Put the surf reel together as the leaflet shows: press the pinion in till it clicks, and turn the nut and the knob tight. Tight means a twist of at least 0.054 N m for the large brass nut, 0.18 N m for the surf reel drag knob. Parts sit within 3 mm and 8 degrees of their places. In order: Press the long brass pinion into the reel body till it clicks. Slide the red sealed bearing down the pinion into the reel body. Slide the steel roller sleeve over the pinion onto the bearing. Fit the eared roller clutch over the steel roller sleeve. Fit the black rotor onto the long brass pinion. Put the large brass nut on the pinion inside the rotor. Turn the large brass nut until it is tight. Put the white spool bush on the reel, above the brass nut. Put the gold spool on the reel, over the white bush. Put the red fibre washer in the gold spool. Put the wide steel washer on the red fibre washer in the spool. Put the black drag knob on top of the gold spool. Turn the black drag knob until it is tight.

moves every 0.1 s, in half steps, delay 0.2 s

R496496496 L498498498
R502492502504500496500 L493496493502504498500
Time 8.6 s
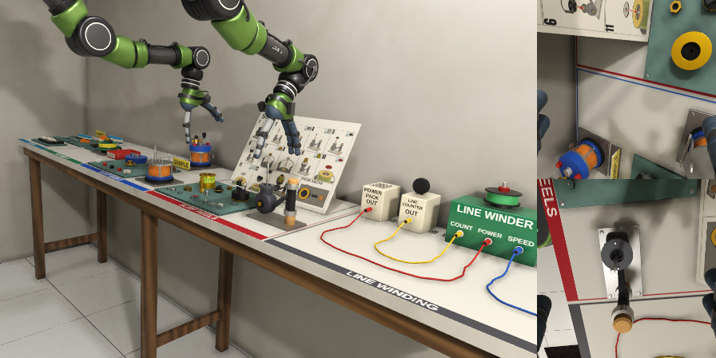C512 R509541525500600500569500572126t500425646i512574647m488574647e468454476 L448537609533588534439548436126t500575645i512426647m488426647e380474538

R513486515511500491500 L483494484504510496500
R524480526522500482500 L466494473505522494500
R531472531531502475500 L452490459505534494500
R530466519537502467500 L435490446505546494500
R526460501542504464500 L422488434505556494500
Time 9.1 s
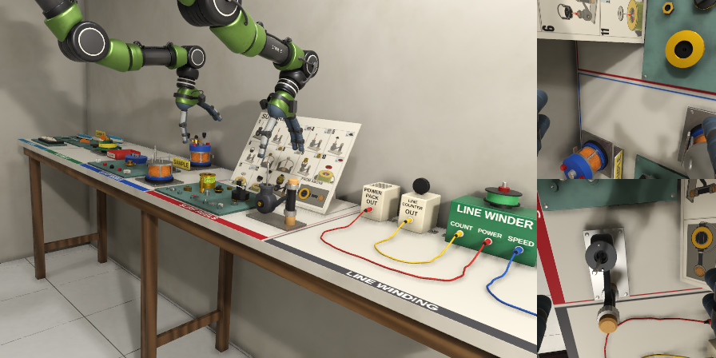C512 R513539529506600508569490572126t500425646i512574647m488574647e467457475 L445536606537587533436550442126t500575645i512426647m488426647e377478535

R521454472542506462500 L413492427503564494500
R518448441540510462500 L405492421502570496500
R517446409536514463500 L401496418500574498500
R519446381531520467500 L402498416500574500500
R524452360523524472500 L404500416500574504500
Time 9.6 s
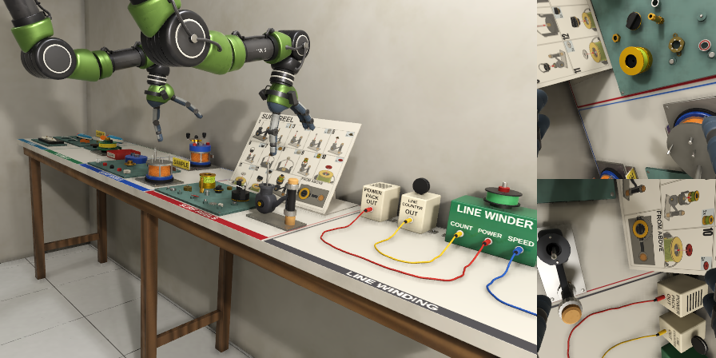C512 R519529526533588534564452560126t500425646i512574647m488574647e454480457 L427534591552584515419554477126t500575645i512426647m488426647e360491521

R527460346516526475500 L406502417501574510500
R527472340510528481500 L411504419504572520500
R528484338506530484500 L419504426507566527500
R524492338501530490500 L430504435511556535500
R522500337497532492500 L443502446516546540500
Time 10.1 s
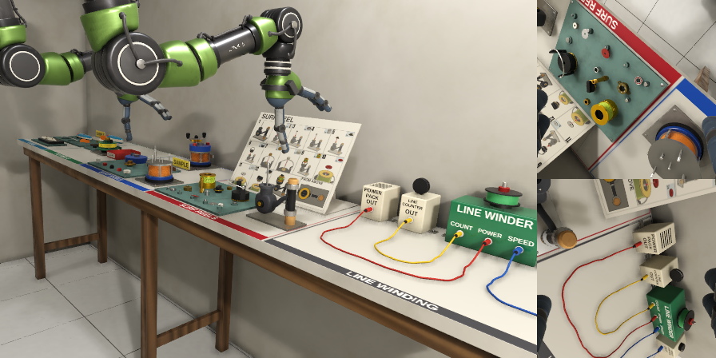C512 R525520495556574539562432540126t500425646i512574647m488574647e440494434 L406535573547588488416548524126t500575645i512426647m488426647e347497508

R516506337496532496500 L454502453520538540500
R510512338494534497500 L460502458522534538500
R504516338494534499500 L462502460523532534500
R497520339492534501500 L463502464521528530500
R489522338492534503500 L469502471518524524500
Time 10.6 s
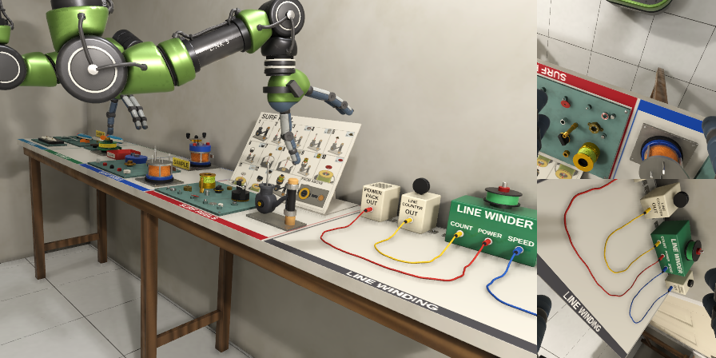C512 R529521459566572523567430526126t500425646i512574647m488574647e429498421 L394536562516598489419519556126t500575645i512426647m488426647e342498498

R481524341492536503500 L476502478512518517500
R471528344491536505500 L485500487509512509500
R462532350491536507500
R455532359493536509500
R448534368493534509500
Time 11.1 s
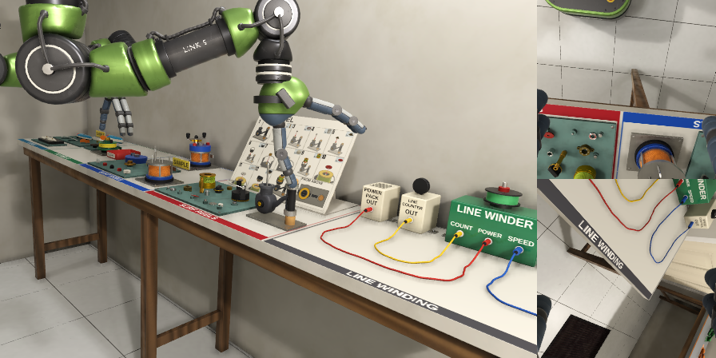C512 R526526424567574502573433512126t500425646i512574647m488574647e420499416 L389536557500600500427501569126t500575645i512426647m488426647e336499492

R443534384493532509500
R438534398495528510500
R434532413497526512500
R435532425497524512500
R443528440497520510500
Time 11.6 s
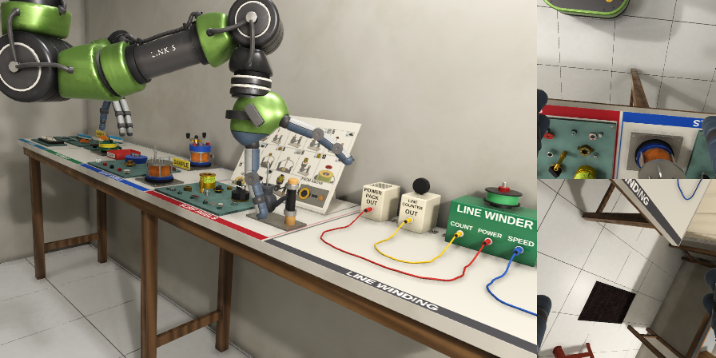C512 R514534397560578484579439496126t500425646i512574647m488574647e412499416 L389536557500600500428500569126t500575645i512426647m488426647e336499491

R456522456497514508500 L498500498
R471512471500510504500
hold
hold
hold
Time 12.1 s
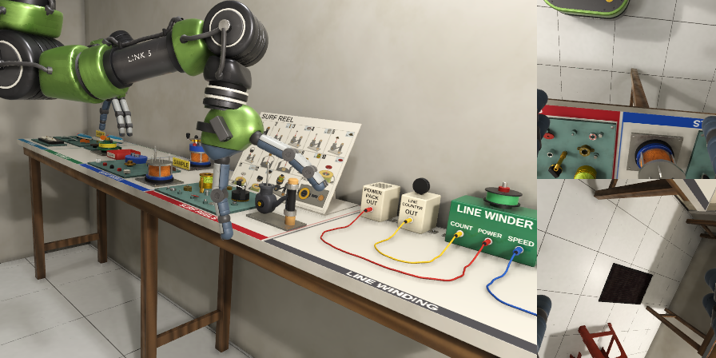C512 R504539386553582476582444487126t500425646i512574647m488574647e406498418 L389536557500600500428500569126t500575645i512426647m488426647e336499491

hold
hold
hold
R496498498 L496498498
hold
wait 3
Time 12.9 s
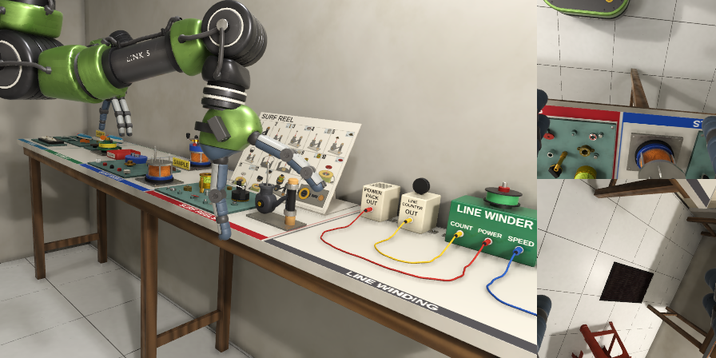C512 R503539386552582476581444486126t500425646i512574647m488574647e406498418 L388536557500600500428500569126t500575645i512426647m488426647e336499491

B503497500
B509490500
B519480500
L506500499500500502500 B528471500
B536463499
B541457499
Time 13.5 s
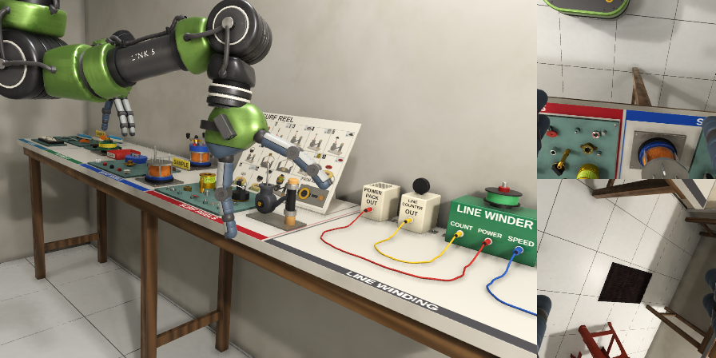C512 R507538386553581476581443486126t500425646i512574647m488574647e411498418 L392536557501600500428501569126t500575645i512426647m488426647e341499491

B544453499
B544453500
B543455500
B539458499
B534464499
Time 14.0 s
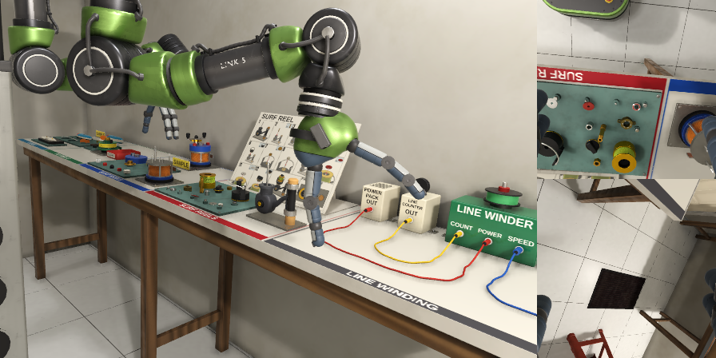C512 R536539386552582475581444486126t500425646i512574647m488574647e442498418 L422536557500600500428500569126t500575645i512426647m488426647e372499491

B526472500
B518481500
B508491500
hold
hold
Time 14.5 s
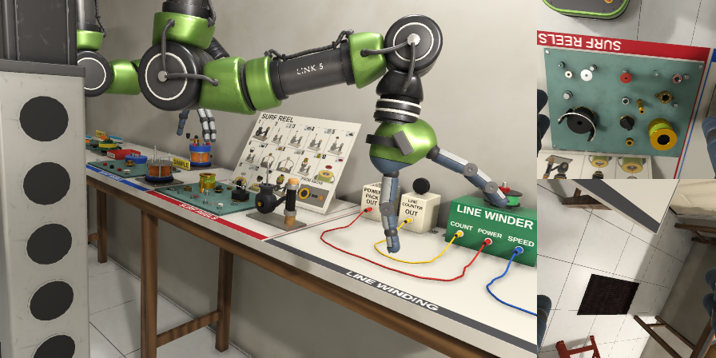C512 R563540385552582475582444486126t500425646i512574647m488574647e465498418 L448536556499600500428500569126t500575645i512426647m488426647e395499491

hold
hold
hold
hold
hold
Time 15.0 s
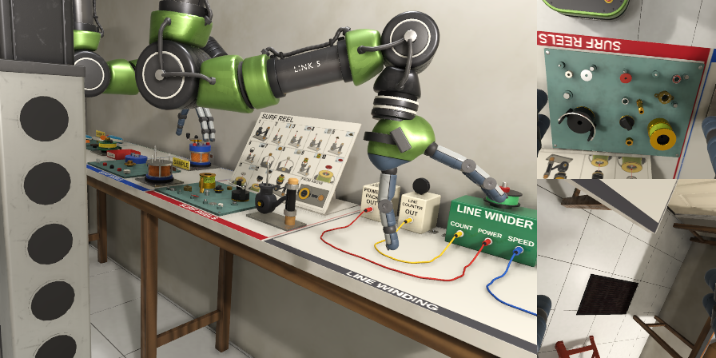C512 R562539385553581475581443486126t500425646i512574647m488574647e466498418 L448536556500600500428500569126t500575645i512426647m488426647e396499491

hold
hold
hold
hold
R500500500
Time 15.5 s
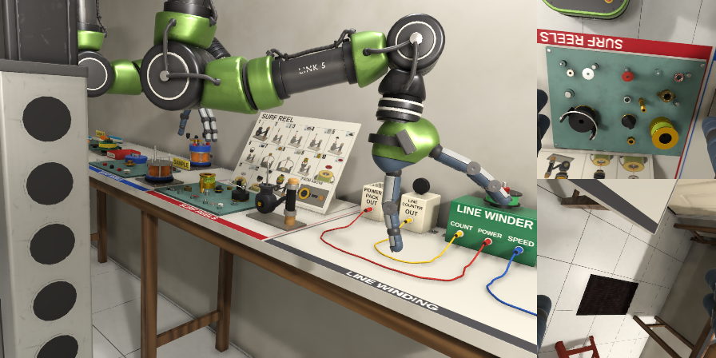C512 R563539385552582475581444486126t500425646i512574647m488574647e466498418 L449536556500600500428500569126t500575645i512426647m488426647e396499491

hold
hold
hold
hold
hold
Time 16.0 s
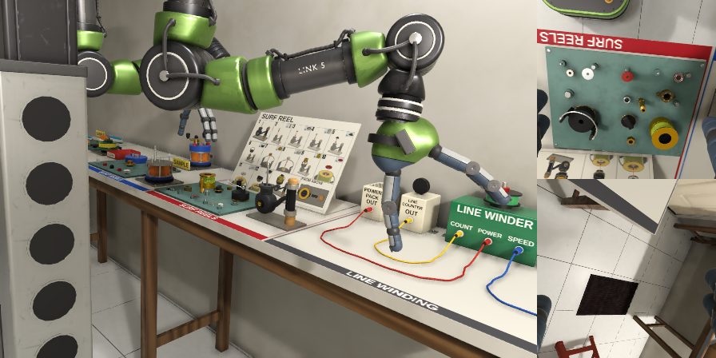C512 R563539385552582475581444486126t500425646i512574647m488574647e466498418 L449536556500600500428500569126t500575645i512426647m488426647e396499491

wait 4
L499514508500510500500t500493500i500507500m500507500
L502530518500520500500t500488500i500512500m500512500
L507552533500534500500t500489500i500511500m500511500
L512570545500546500500t500489500i500511500m500511500
L517586558500558498500t500489500i500511500m500511500
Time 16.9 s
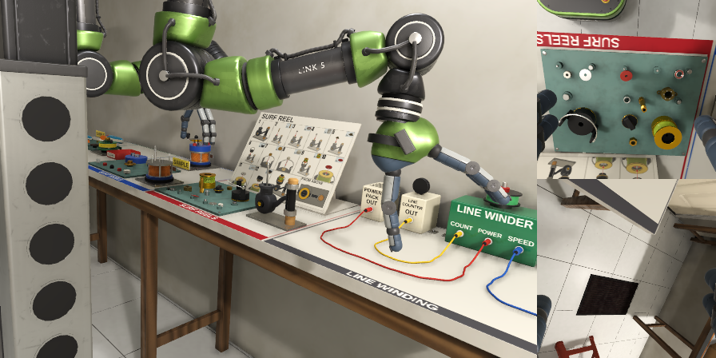C512 R563539385552582475581444486126t500425646i512574647m488574647e466498418 L450539558500600500433500574113t500566646i512435647m488435647e396499491

L516596564502564498500t500489500i500511500m500511500
L516594560502560498500t500489500i500511500m500511500
L512586547502550498500t500489498i500511497m500511497
L507568531502534498500t500489494i500511493m500511493
L502550516502518498500t500488488i500512487m500512487
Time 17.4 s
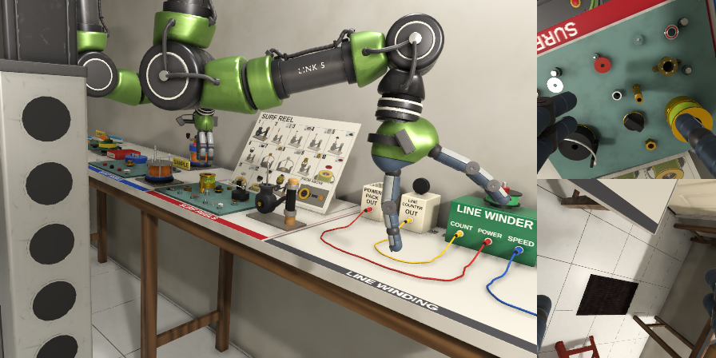C512 R563539385552582475581444486126t500425646i512574647m488574647e466498418 L453558571499600499469501595081t500550646i512452647m488452647e398499493

L499528506502508498500t500488486i500512487m500512487
Lt500489490i500511491m500511491
Lt500489495i500510496m500510496
Lt500490498i500509499m500509499
Lt500494499i500506499m500506499
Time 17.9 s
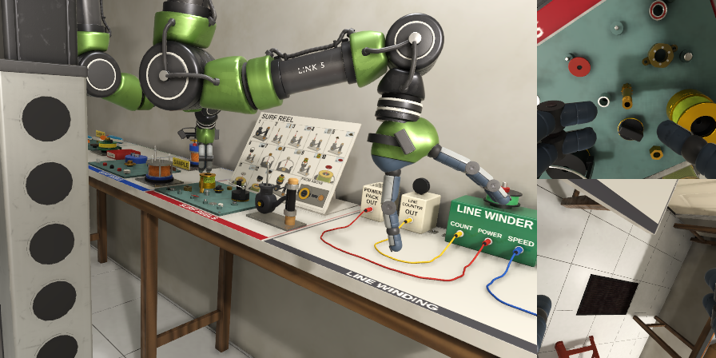C512 R563539385552582475581444486126t500425646i512574647m488574647e466498418 L454567574500600500481500598045t500532631i512470632m488470632e399499494

Lt500499499i500501499m500501499
L500504500t500492496i500506498m500506498
L500514500t500497499i500502500m500502500
L500524500t500491496i500507498m500507498
L498528498t500502502i500500501m500500501
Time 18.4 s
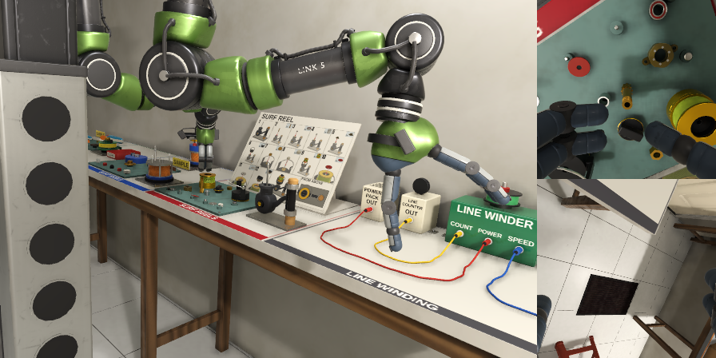C512 R563539385552582475581444486126t500425646i512574647m488574647e466498418 L454567574500600500481500598024t500520628i512479630m488479630e399499494

L498528500
L498528498
L500528500
L500526498
L498520500
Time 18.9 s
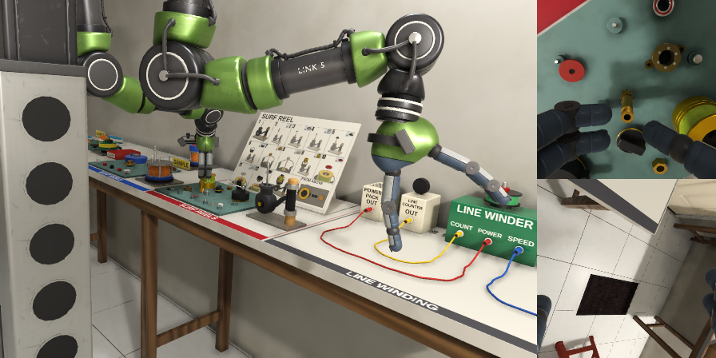C512 R563539385552582475581444486126t500425646i512574647m488574647e466498418 L454573574500600500481500598023t500521629i512481630m488481630e400499495

hold
L498504500
hold
hold
hold
Lt500495500i500505500m500505500
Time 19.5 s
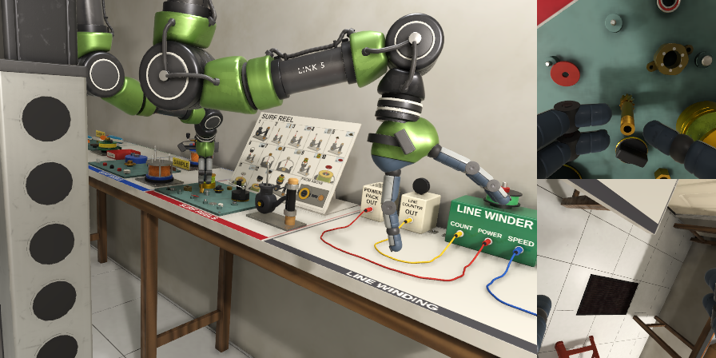C512 R563539385552582475581444486126t500425646i512574647m488574647e466498418 L454577574500600500481500598023t500521629i512480631m488480631e400499496

hold
Lt500495500i500505500m500505500
Lt500495500i500505500m500505500
Lt500495500i500505500m500505500
Lt500495500i500505500m500505500
Lt500495500i500505500m500505500
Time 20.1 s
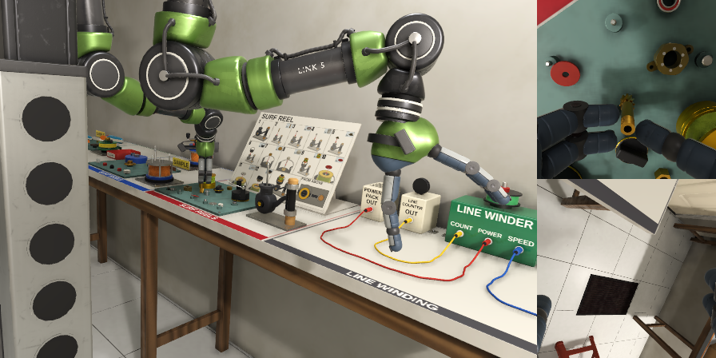C512 R563539385552582475581444486126t500425646i512574647m488574647e466498418 L454577574500600500481500598010t500514629i512487631m488487631e400499496

Lt500495500i500505500m500505500
Lt500501500i500500499m500505500
Lt500499498i500502498m500500499
Lt500496497i500504497m500500498
Lt500494496i500505498m500501498
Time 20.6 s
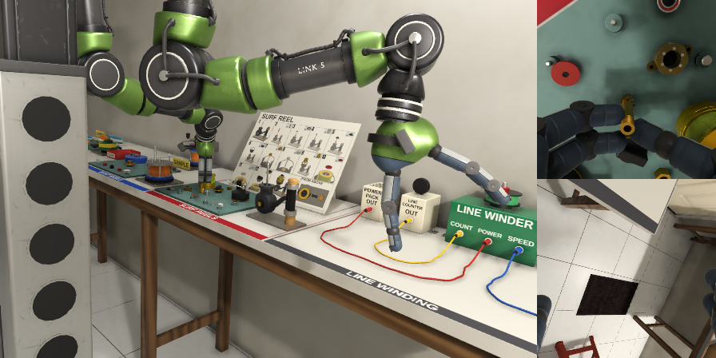C512 R563539385552582475581444486126t500425646i512574647m488574647e466498418 L454577574500600500481500598001t500511630i512490632m488493631e400499496

L498496500i500505498
L498494500t500496498
L498488500i500506497
L500484500
L500482500t500496498m500501500
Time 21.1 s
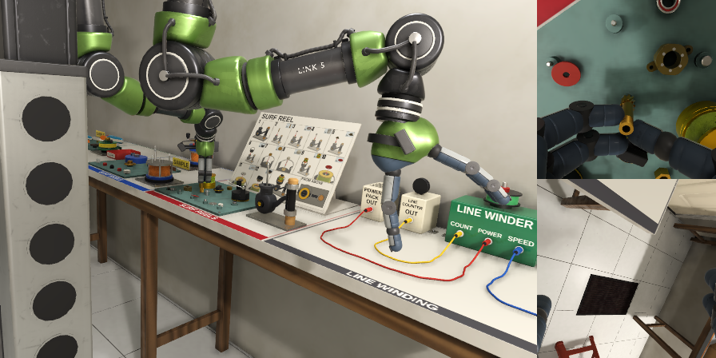C512 R563539385552582475581444486126t500425646i512574647m488574647e466498418 L454576574500600500481500598000t500509628i512490631m488495629e400499495

L500482500
L498484500
hold
hold
hold
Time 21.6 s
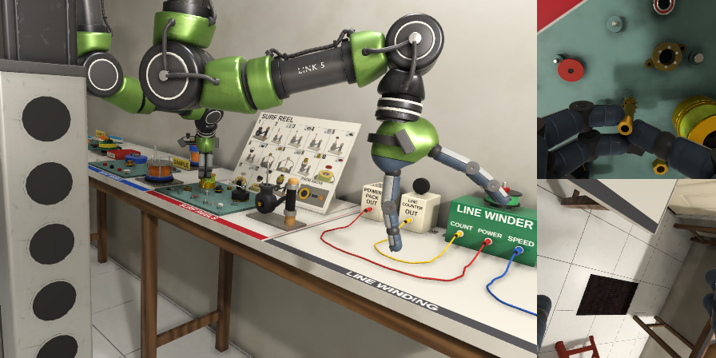C512 R563539385552582475581444486126t500425646i512574647m488574647e466498418 L454573574500600500481500598000t500509629i512490631m488496629e400499495

L500482498
L503466494
L513448485
L529442471498500502500
L551442453496500502500i500507497
L568444436494500501500
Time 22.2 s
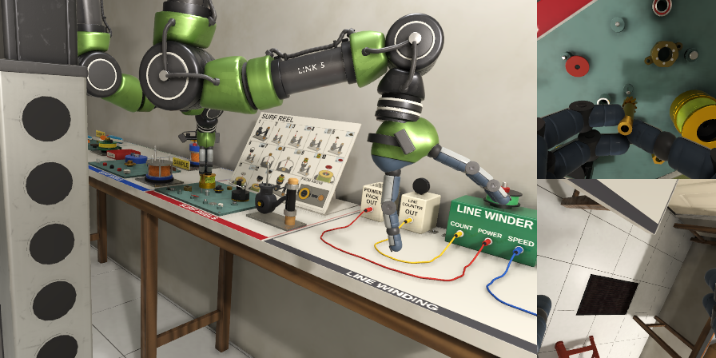C512 R563539385552582475581444486126t500425646i512574647m488574647e466498418 L455568573500600500481500598000t500509628i512490631m488496629e399499494

L579446427494502501500
L584446422
L586446422494502501500
L586448420
L586446422492500499500
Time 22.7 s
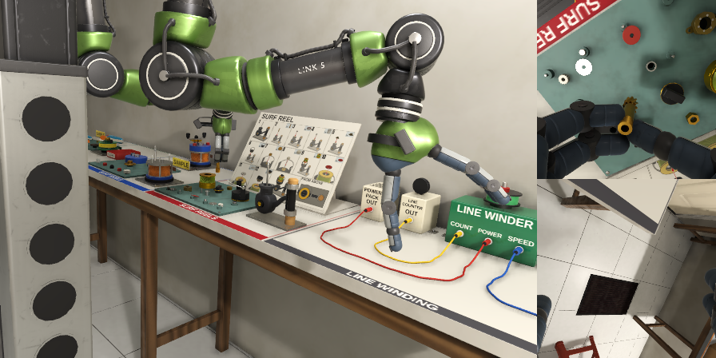C512 R563539385552582475581444486126t500425646i512574647m488574647e466498418 L470556560499600498481502598000t500509628i512490631m488496629e402499495

L584448422
L584446424492500501500
L584448424
L579450427494502501500t500497499i500507496
L573456433
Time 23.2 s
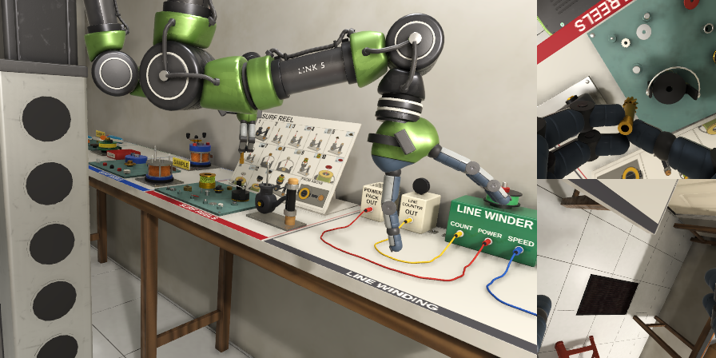C512 R563539385552582475581444486126t500425646i512574647m488574647e466498418 L488545543498600494482506598000t500509628i512490631m488496629e412497498

L560464443494500499500
L546476456496500500500
L529496473
L513512485498500500500
L503516494498500500500
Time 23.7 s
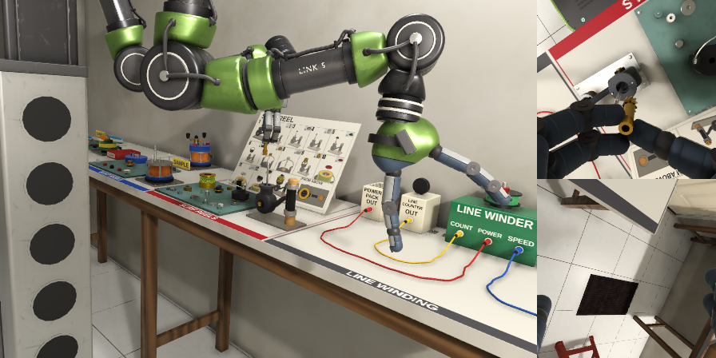C512 R564539385552582475581444486126t500425646i512574647m488574647e466498418 L504536529498600490482509598000t500509629i512490631m488496629e425494498

L498508498
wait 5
L498498502
hold
hold
hold
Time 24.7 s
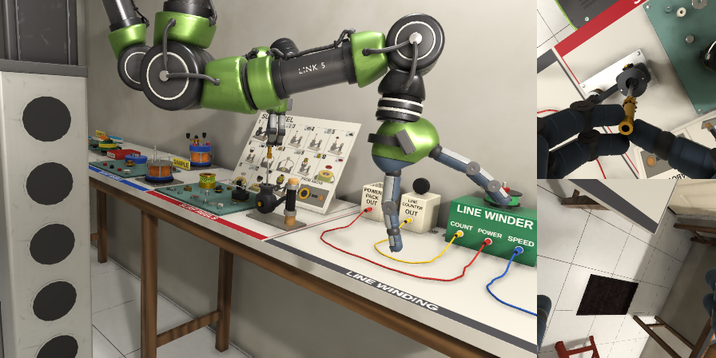C512 R563539385552582475581444486126t500425646i512574647m488574647e466498418 L506538527497599489482510598000t500509629i512490631m488496629e427494498

L496504496i500508495
L495510493502500500500
L495514493
L496514498
hold
L498504500
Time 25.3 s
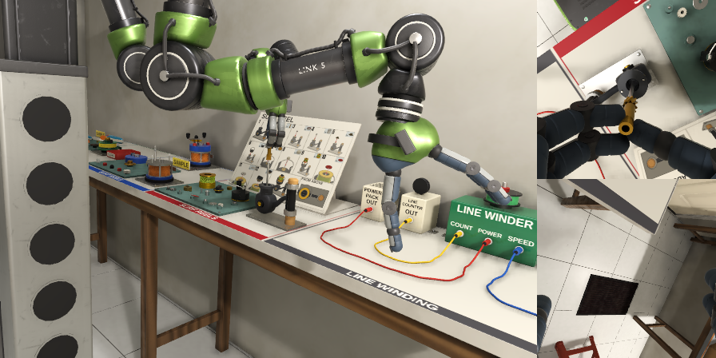C512 R563539385552582475581444486126t500425646i512574647m488574647e466498418 L506539527497599490482509598000t500509629i512490631m488496629e426494497

hold
hold
hold
L496512500
L496528500
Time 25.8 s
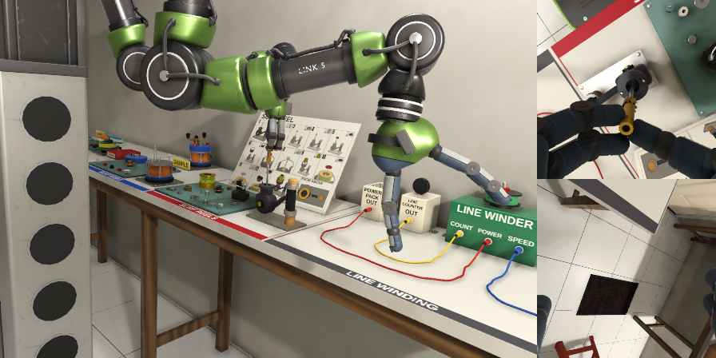C512 R563539385552582475581444486126t500425646i512574647m488574647e466498418 L506541527497599490482509598000t500509629i512490631m488496629e426494497

L496548500500498500500
L498558500
L498562500
L498558500502500498500
L498550500
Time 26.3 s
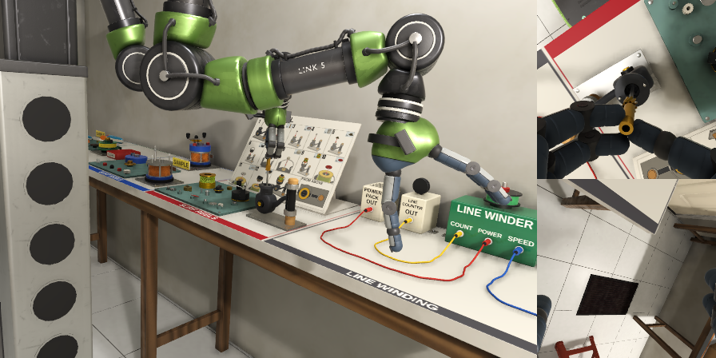C512 R563539385552582475581444486126t500425646i512574647m488574647e466498418 L506548526497599490481509598000t500509629i512490631m488496629e426494497

L496542500
L496534500
L498528500
L498518500
L498508500
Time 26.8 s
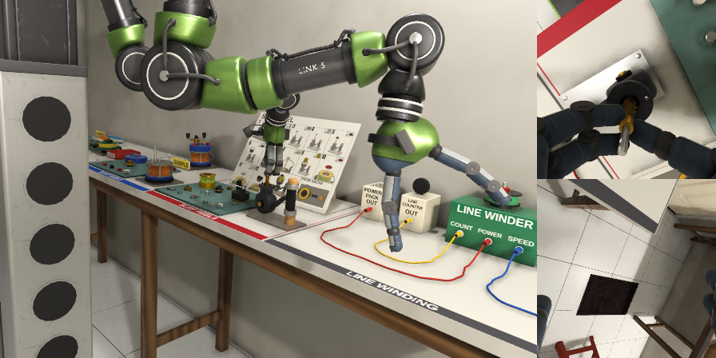C512 R563539385552582475581444486126t500425646i512574647m488574647e466498418 L506559526497600491482508598000t500509629i512490631m488496629e426494497

hold
hold
Lt500495498i500510494m500502499
L498500500t500487491i500515489m500508495
L498502500t500480484i500521484m500514491
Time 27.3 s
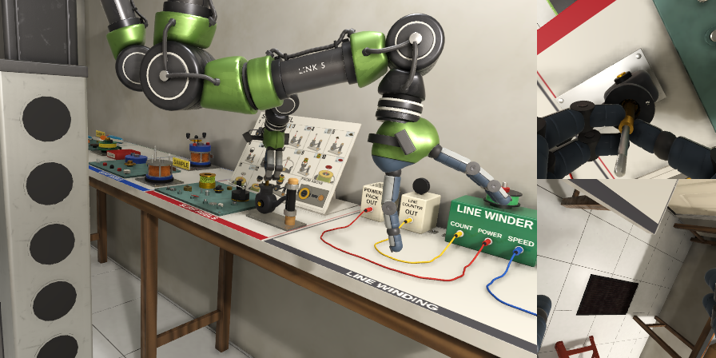C512 R563539385552582475581444486126t500425646i512574647m488574647e466498418 L506561526498600491482508598000t500509629i512490631m488496629e426494497

L498506500t500479483i500522483m500513491
L498510500t500482486i500522484m500509494
L498514500t500483489i500521486m500506496
L498518500t500482486i500523484m500508494
L496524500t500480485i500524483m500509493
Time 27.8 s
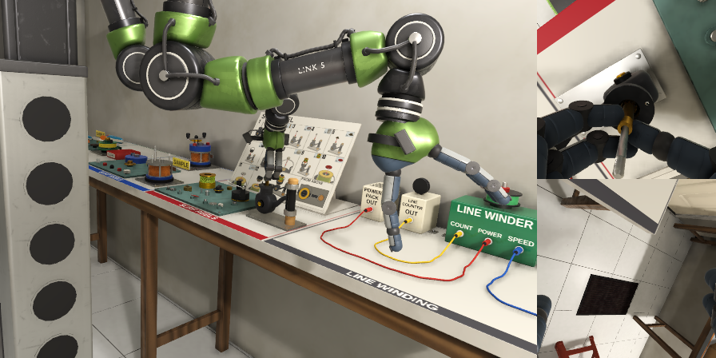C512 R563539385552582475581444486126t500425646i512574647m488574647e466498418 L506561527497600491482508598000t500507628i512489630m488502626e426494497

L496524500
L496528498t500479482i500523487
L496530498
L496530498
hold
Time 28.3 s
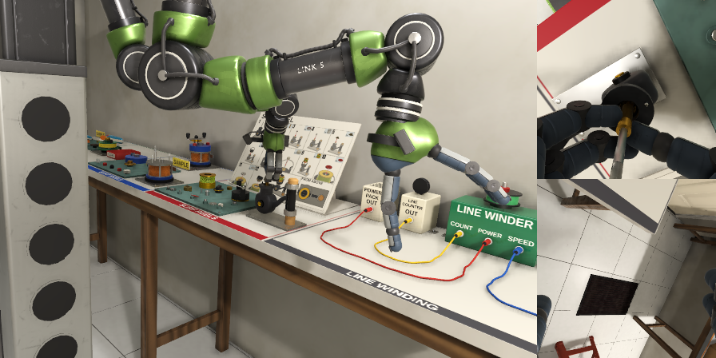C512 R563539385552582476581443486126t500425646i512574647m488574647e466498418 L506563527498600491481508598000t500506626i512488629m488503625e427494498

L490518499t500484488
L489508505t500490493m500508496
Li500518490
Lt500489493i500519490m500509496
Lt500490493i500518491
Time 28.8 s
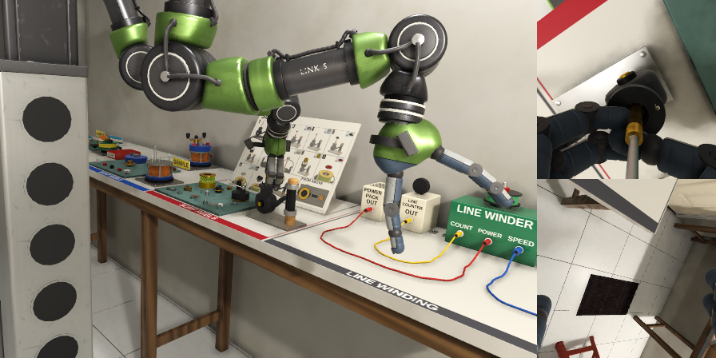C512 R564540384552582476581444486126t500425646i512574647m488574647e466498417 L507565525497600491481508598000t500497620i512494627m488503624e428493497

L489500507t500493495i500516492m500507497
L487492507t500495497i500515494m500505498
L487484507500500500500t500498500i500512496m500503500
L487482507t500501501i500509496m500500501
R494496499 L489482505t500503503i500507497m500498502
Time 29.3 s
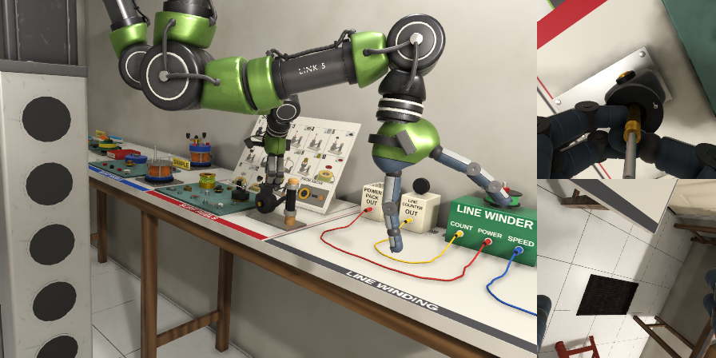C512 R564539385552582476581444486126t500425646i512574647m488574647e466498418 L507565526497600491481508598000t500496622i512494630m488502625e428493497

L489482505t500504502i500506496
L489482505t500504502i500506496m500498501
L489484505i500506496m500498501
Lt500504502m500497501
Li500506496
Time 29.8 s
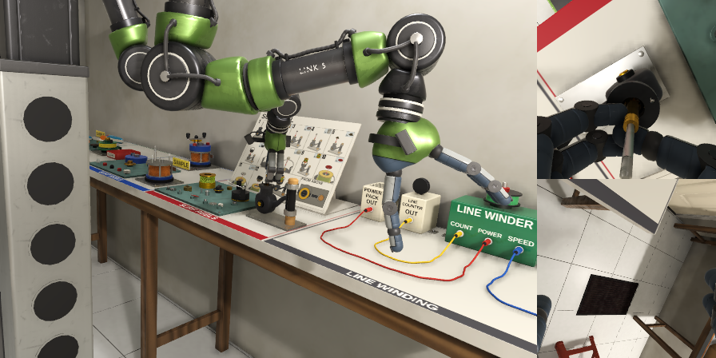C512 R564539385552582475581444486126t500425646i512574647m488574647e466498418 L507562526497600491481508598000t500499626i512492633m488501628e427494497

hold
hold
L494496501t500506503i500504497m500495502
L496498500t500513504i500497498m500487503
L498498500t500521504i500488498m500479503
Lt500521504i500486498m500478503
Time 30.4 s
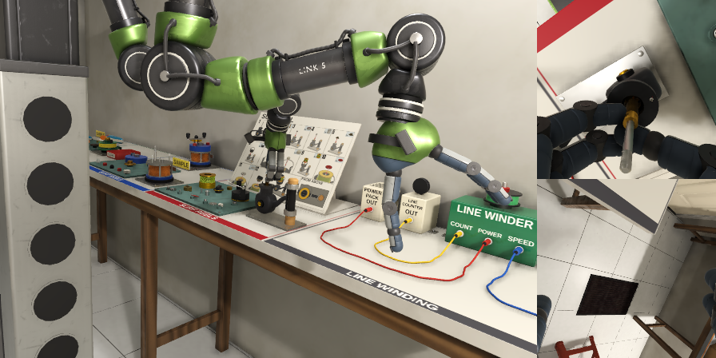C512 R564539385552582475581444486126t500425646i512574647m488574647e466498418 L507562526497600491481508598000t500500626i512492633m488501628e427494497

Lt500518502m500485501
Lt500508500
L498498500504500498500t500503500
L494498501510500497500
L490498501515500495500
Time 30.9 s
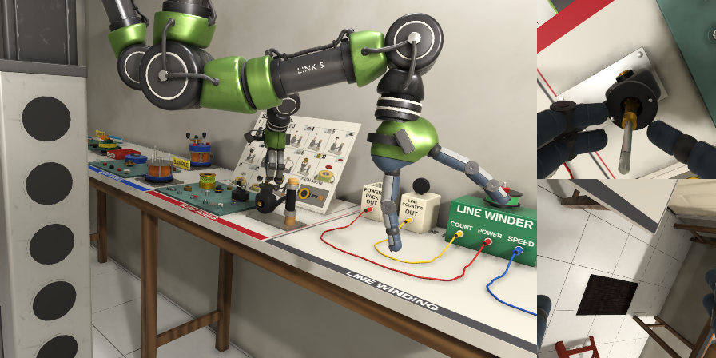C512 R563539385552582475581444486126t500425646i512574647m488574647e466498418 L507561526497600491481508598029t500524630i512478631m488479631e427493497

L490498501515500495500
hold
hold
L498498500
hold
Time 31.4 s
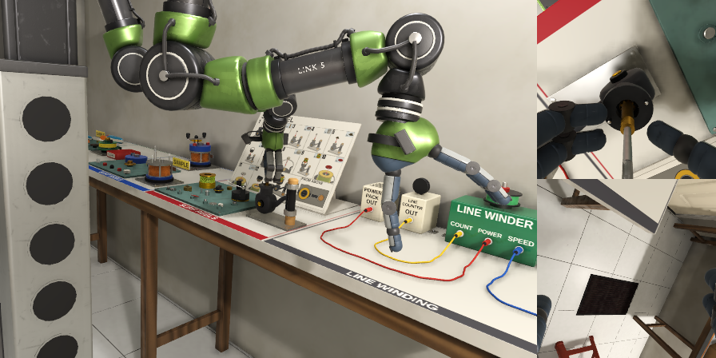C512 R563539385552582475581444486126t500425646i512574647m488574647e466498418 L506561527500600499481500598030t500524630i512477631m488477631e424495496

hold
Lt500495500i500504500m500505500
Li500505500
L496498500502500498500t500495500i500505500m500505500
Lt500495500i500505500m500505500
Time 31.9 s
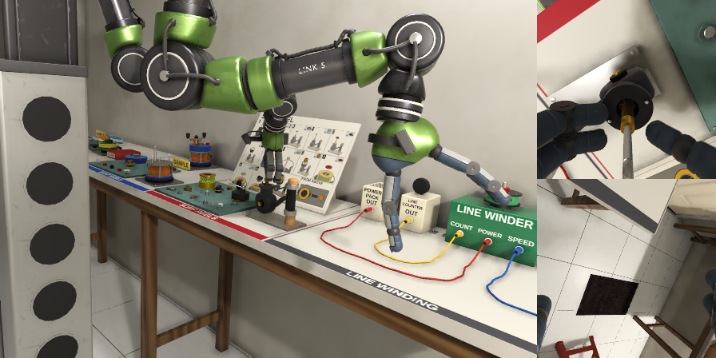C512 R563539385552582475581444486126t500425646i512574647m488574647e466498418 L506561527500600499481500598025t500522630i512479631m488480631e424495496

L498496500t500495500i500505500m500505500
L498494500500500500500t500495500i500505500m500505500
L498492500t500495500i500505500m500505500
Lt500495500i500505500m500505500
Lt500495500i500505500m500505500
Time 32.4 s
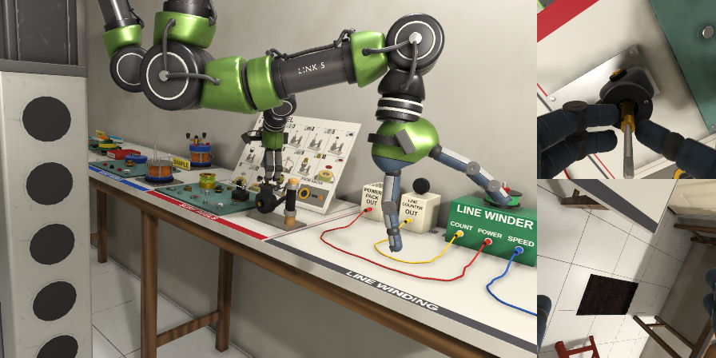C512 R563539385552582475581444486126t500425646i512574647m488574647e466498418 L506561527500600500481500598010t500514630i512486631m488487631e424495496

Lt500495500i500505500m500505500
Lt500500499i500500499m500506500
Lt500498498i500502498m500501499
hold
Lt500496498i500503499m500499499
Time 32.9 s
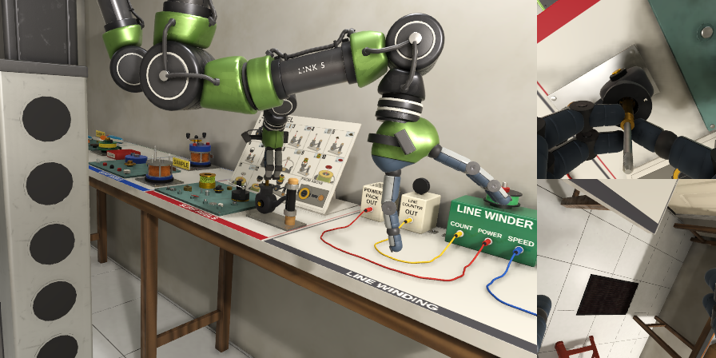C512 R563539385552582475581444486126t500425646i512574647m488574647e466498418 L506560527500600500481500598002t500511630i512490631m488494631e424495496

L498496500
L496494500t500497499
L496494500
L496494500
L498494500
hold
